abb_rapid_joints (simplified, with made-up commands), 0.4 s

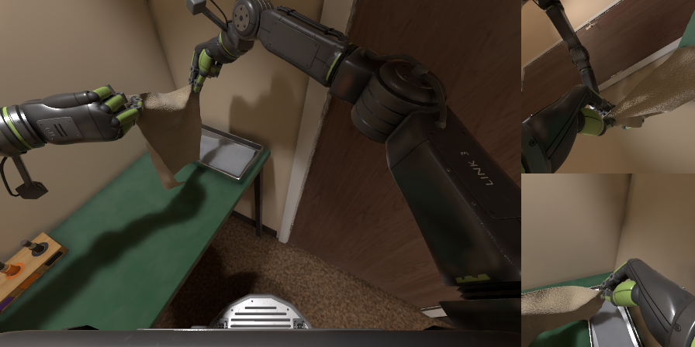R joints 95 -2 -84 45 104 -52 26, 605 169 268, -24 48 -84, 88 47 1, 0, tips 16 41 126, 25 51 126, 6 51 126, -10 43 56, -22 42 51. L joints 97 96 -91 131 146 -22 -137, 436 241 326, 95 -25 -17, 25 97 0, 0, tips 15 -41 124, 25 -50 126, 6 -52 125, -10 -43 56, -22 -42 51. Torso joints 392. Base. Head 0 52. Camera 98 3 554, 62 0 -79, 0 -100 0
T_ROB_R: MoveAbsJ [95.5,-2.1,-83.6,45.3,104.5,-51.8,25.9], v10, fine, tool0;
T_ROB_R: g_MoveTo 0.0;
T_ROB_R: Set_thumb [15.6,40.6,125.6];
T_ROB_R: Set_index [24.8,50.7,125.9];
T_ROB_R: Set_middle [5.5,50.8,125.9];
T_ROB_R: Set_ring [-10.0,43.1,55.9];
T_ROB_R: Set_little [-21.7,41.7,51.1];
T_ROB_L: MoveAbsJ [96.9,96.0,-90.6,130.6,146.0,-21.8,-136.9], v10, fine, tool0;
T_ROB_L: g_MoveTo 0.0;
T_ROB_L: Set_thumb [14.9,-40.9,124.2];
T_ROB_L: Set_index [24.7,-50.2,125.7];
T_ROB_L: Set_middle [6.5,-51.5,125.1];
T_ROB_L: Set_ring [-10.3,-43.2,55.9];
T_ROB_L: Set_little [-21.9,-41.6,50.7];
Set_torso [392.4];
Set_base [0.0,0.0,0.0];
Set_head [0.0,51.9];

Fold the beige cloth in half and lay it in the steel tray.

T_ROB_R: MoveAbsJ [90.4,-6.2,-81.0,41.3,105.3,-47.4,25.1], v150, fine, tool0;
T_ROB_R: Set_thumb [16.2,56.5,120.1];
T_ROB_R: Set_index [21.4,42.0,123.0];
T_ROB_R: Set_middle [5.7,44.2,122.9];
T_ROB_R: Set_ring [-10.2,43.4,55.7];
T_ROB_R: Set_little [-21.0,40.9,51.9];
T_ROB_L: MoveAbsJ [96.0,95.7,-88.4,131.1,141.5,-22.7,-130.2], v30, fine, tool0;
T_ROB_L: Set_thumb [16.4,-51.9,119.5];
T_ROB_L: Set_index [22.2,-43.1,122.9];
T_ROB_L: Set_middle [5.5,-45.8,122.0];
T_ROB_L: Set_ring [-10.4,-43.4,55.8];
T_ROB_L: Set_little [-21.5,-41.6,50.6];
Set_head [-0.1,51.8];
